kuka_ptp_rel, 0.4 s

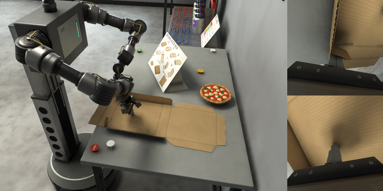R joints 71 11 -114 92 -46 -26 -11, 457 -21 16, 16 24 -96, -6 -97 -25, 0. L joints 68 26 -119 117 -46 -31 -16, 318 114 24, -2 -26 -96, -7 -96 26, 0. Torso joints 847. Base. Camera 782 -1054 1022, -18 76 -62, 97 23 0

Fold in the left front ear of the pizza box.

R: PTP_REL {A1 0.05, A2 -0.15, A3 0.04, A4 -0.04, A5 -0.18, A6 0.00, A7 0.16}
R: GRIP(0.2)
L: PTP_REL {A1 4.65, A2 -12.12, A3 -1.20, A4 -8.83, A5 -11.81, A6 6.23, A7 11.45}
L: GRIP(5.0)
